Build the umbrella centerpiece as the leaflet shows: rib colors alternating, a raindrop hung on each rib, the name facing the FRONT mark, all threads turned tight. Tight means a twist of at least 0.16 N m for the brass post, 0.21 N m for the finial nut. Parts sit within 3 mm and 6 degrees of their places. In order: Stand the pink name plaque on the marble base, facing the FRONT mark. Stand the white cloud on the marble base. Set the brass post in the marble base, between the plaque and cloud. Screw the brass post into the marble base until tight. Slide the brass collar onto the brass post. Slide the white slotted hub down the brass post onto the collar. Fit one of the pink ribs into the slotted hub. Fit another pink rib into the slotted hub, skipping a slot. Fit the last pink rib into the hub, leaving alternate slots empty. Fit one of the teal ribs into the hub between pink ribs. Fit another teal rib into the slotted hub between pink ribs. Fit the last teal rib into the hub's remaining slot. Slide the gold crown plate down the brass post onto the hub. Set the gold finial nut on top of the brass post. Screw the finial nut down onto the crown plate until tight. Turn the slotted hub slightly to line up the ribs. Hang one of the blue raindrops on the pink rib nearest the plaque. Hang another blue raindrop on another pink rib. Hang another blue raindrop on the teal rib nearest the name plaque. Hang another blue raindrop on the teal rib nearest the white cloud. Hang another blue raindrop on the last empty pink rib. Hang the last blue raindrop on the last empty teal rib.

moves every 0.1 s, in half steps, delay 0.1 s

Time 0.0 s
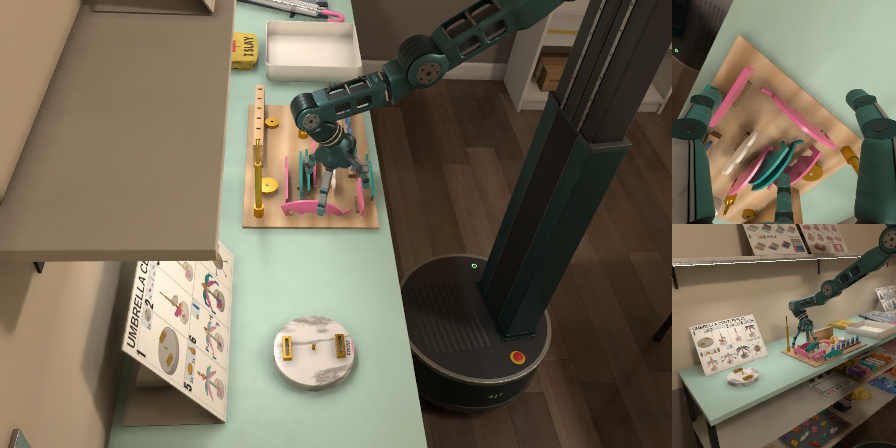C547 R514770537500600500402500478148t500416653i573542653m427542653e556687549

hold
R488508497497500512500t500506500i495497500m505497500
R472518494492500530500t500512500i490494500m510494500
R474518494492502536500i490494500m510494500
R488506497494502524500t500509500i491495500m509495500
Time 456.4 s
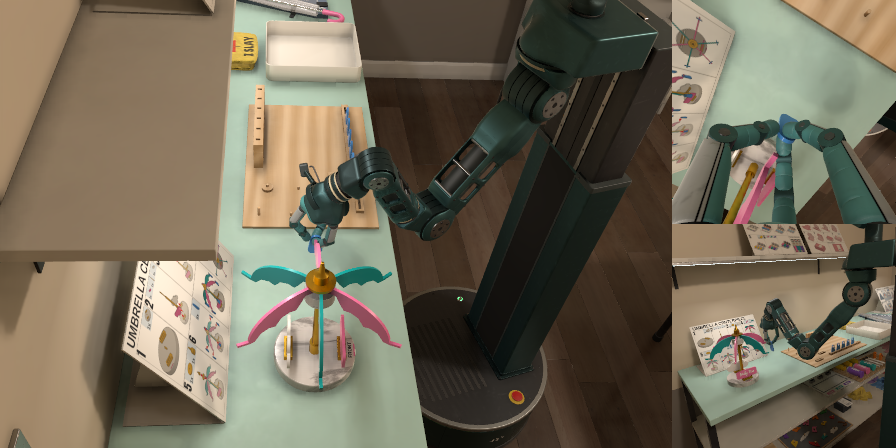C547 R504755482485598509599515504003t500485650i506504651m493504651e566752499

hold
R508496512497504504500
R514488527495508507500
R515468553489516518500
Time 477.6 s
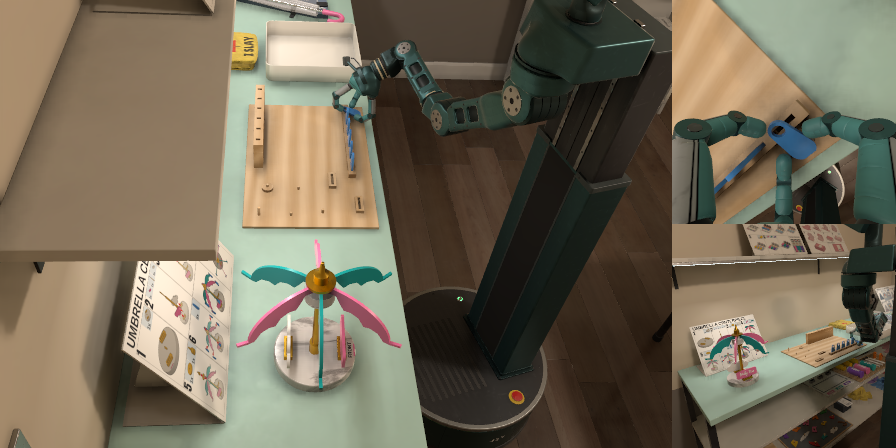C547 R528790640464593497590536526043t500470636i526515636m474515636e590748585

hold
Rt500505500
Rt500503500i496498500m504498500
Rt500503500i496498500m504498500
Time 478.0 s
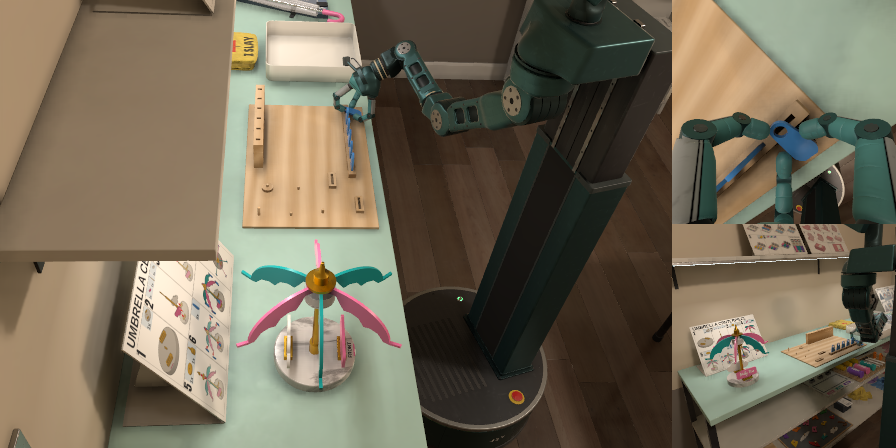C547 R528790640464593497590536526035t500475636i523513636m477513636e590748585

Ri496498500
Rt500499500i499499500m501500500
Rt500500499i496498498m503498498
Rt500501498i496497497m504498497
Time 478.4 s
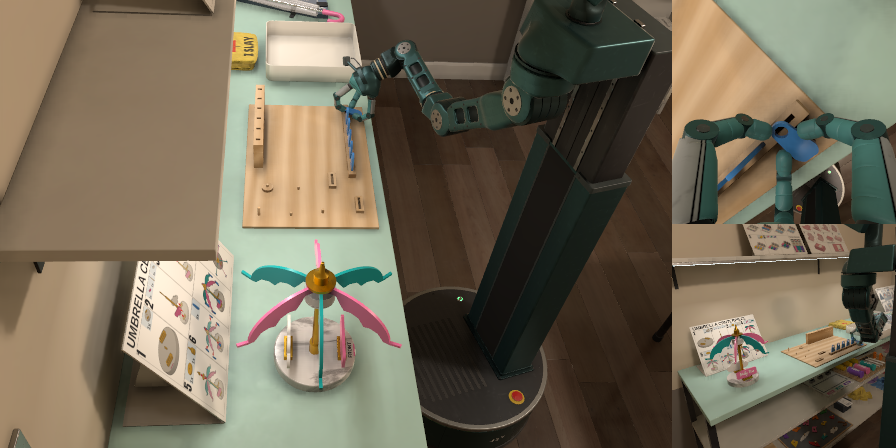C547 R528790640463593497590536526032t500476637i521512637m479512637e590748585

hold
hold
hold
hold
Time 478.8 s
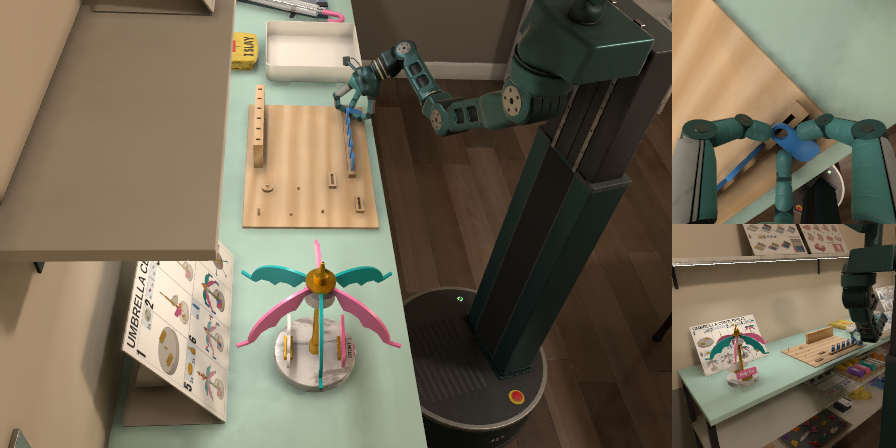C547 R528790640464593497590536526030t500477635i521512636m479512636e590748585

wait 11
R500494500
R500486500
R500480500
R500478500
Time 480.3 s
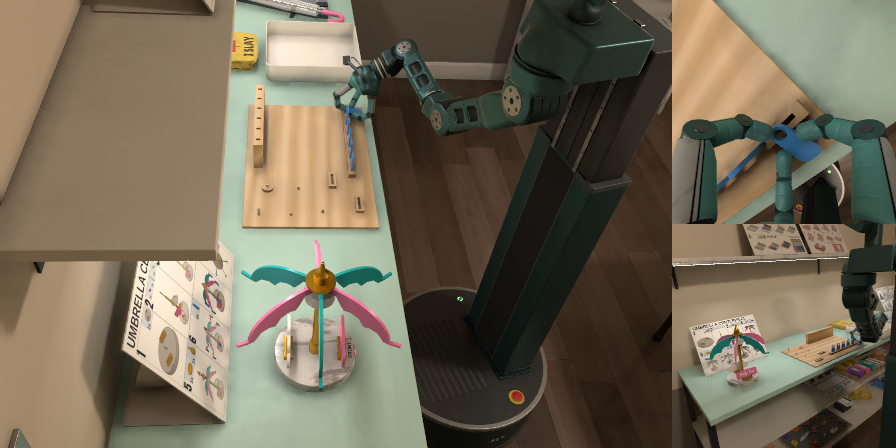C547 R528789640464593497590536526030t500477635i520512636m479512636e590748585

R500472500
R500464500
R500464500
R500468500
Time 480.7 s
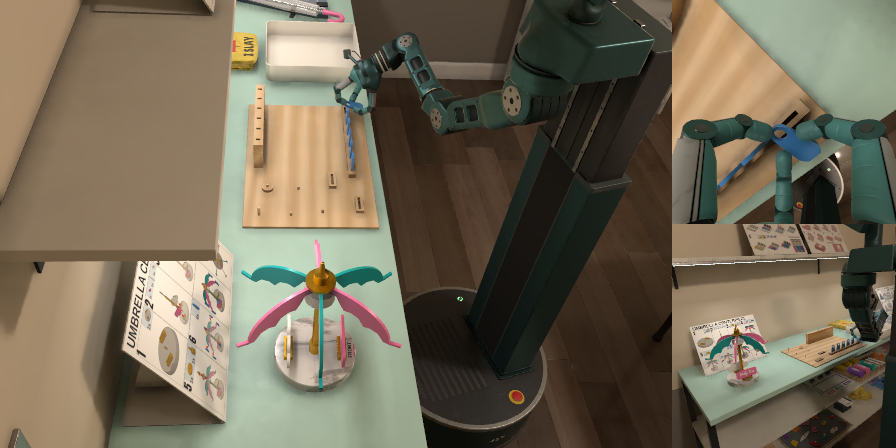C547 R528784640464593497590536526030t500477635i520512635m479512636e589748585

R500480500
hold
R500498500
hold
